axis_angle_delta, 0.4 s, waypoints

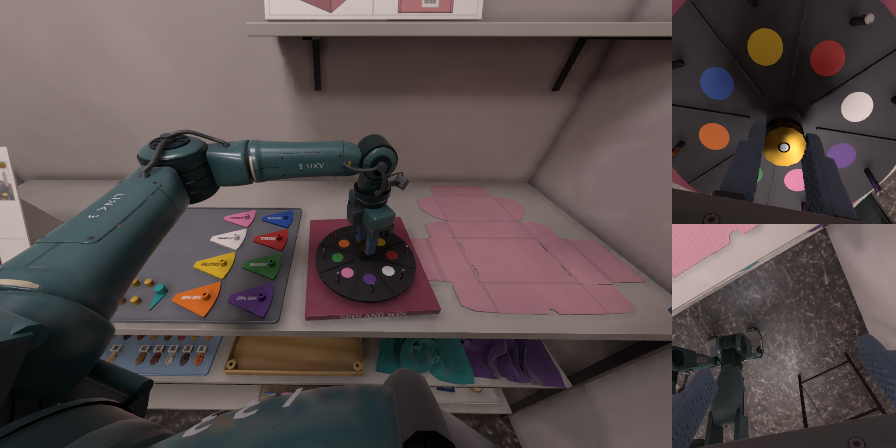R 352 -398 1052, 0 0 -100, 0 -100 0, 110. L 482 56 934, 0 -1 -100, -79 -62 0, 29. Base. Head 16 40. Camera 111 23 1300, 74 21 -64, 27 -96 0

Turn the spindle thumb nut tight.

right position: 0.0 0.0 0.0
left position: 0.1 0.0 0.0; rotation: 0.00 -0.01 -1.00 1.7; gripper: 3.9
base: 0.0 0.0 0.0
